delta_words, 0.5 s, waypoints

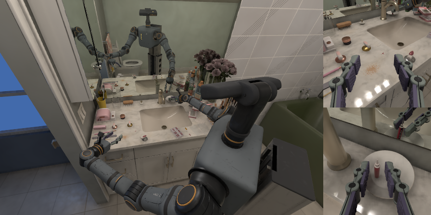R 124 816 1182, -56 47 68, 77 0 64, 28. L -267 728 620, 37 26 89, 92 0 -38, 60. Camera 865, 2 62 78, 100 -4 0

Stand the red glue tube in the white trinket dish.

R right 35 up 38 near 19 tipaway 0 open 32 L right 0 tipaway 0 close 1
